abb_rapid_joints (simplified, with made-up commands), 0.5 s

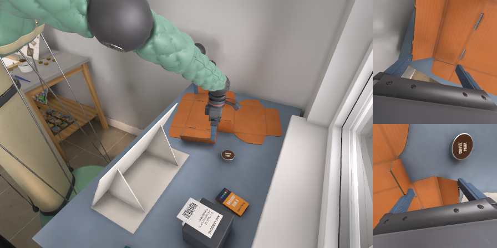R joints 77 17 -124 69 87 -59 72, 822 -112 64, -4 -16 -99, -24 -96 16, 110. L joints 30 31 -46 82 33 -89 20, 779 280 64, 3 16 -99, -23 -96 -16, 110. Torso joints 927. Base. Camera 696 -820 700, 0 77 -64, 100 -4 -4
T_ROB_R: MoveAbsJ [76.7,17.4,-124.1,69.3,86.6,-58.8,72.1], v10, fine, tool0;
T_ROB_R: g_MoveTo 110.0;
T_ROB_L: MoveAbsJ [30.2,30.6,-45.6,82.1,33.1,-89.2,19.6], v10, fine, tool0;
T_ROB_L: g_MoveTo 110.0;
Set_torso [927.0];
Set_base [0.0,0.0,0.0];

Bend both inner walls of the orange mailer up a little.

T_ROB_R: MoveAbsJ [76.4,23.8,-122.2,74.5,86.3,-50.1,69.8], v60, fine, tool0;
T_ROB_R: g_MoveTo 109.8;
T_ROB_L: MoveAbsJ [29.3,31.9,-41.3,80.2,41.9,-85.9,13.5], v50, fine, tool0;
Set_torso [926.0];
